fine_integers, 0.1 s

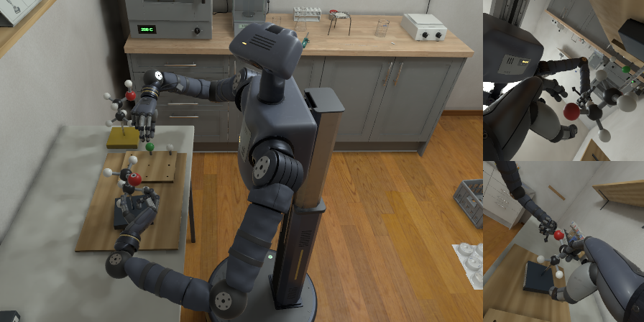R 430 -173 232, 9 47 -88, 20 86 47, 59, tips 15 10 124, 23 83 125, 7 84 126, -10 40 66, -21 39 59. L 462 78 198, 32 -89 31, 93 36 8, 55, tips 15 -12 124, 24 -82 125, 6 -82 125, -10 -41 66, -21 -40 59. Base. Camera 284 908 1038, -13 -75 -65, -99 14 4
42984,-17296,23205,3299,29943,7560,5858,1534,999,12440,2320,8303,12547,666,8411,12566,-1028,4008,6606,-2114,3933,5941,46228,7803,19761,8034,10410,-9797,5521,1545,-1186,12430,2410,-8229,12539,627,-8185,12519,-1012,-4058,6622,-2131,-3956,5913,0,0,0

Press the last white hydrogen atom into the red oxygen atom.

41036,-20377,21882,5059,29157,7639,5866,1540,956,12405,2317,8320,12547,670,8427,12569,-1036,4028,6550,-2160,3902,5955,46160,7678,19304,7877,8929,-8169,5517,1537,-1190,12434,2455,-8271,12508,623,-8178,12515,-1017,-4055,6580,-2170,-3954,5844,-2,-1,1
